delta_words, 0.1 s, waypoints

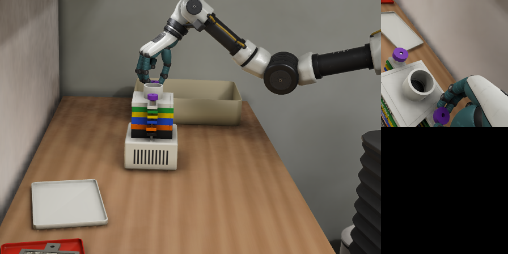R -80 415 1737, 0 100 1, -90 0 -44, 21, tips 15 30 124, 24 66 125, 6 66 125, -10 40 65, -21 39 59. Base. Camera 623, 1 30 95, 100 -5 0

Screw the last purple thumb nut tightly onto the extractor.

R right 1 up 1 cw 26 close 17t503520493i498488497m500489496r500500498l500500498 B500500500
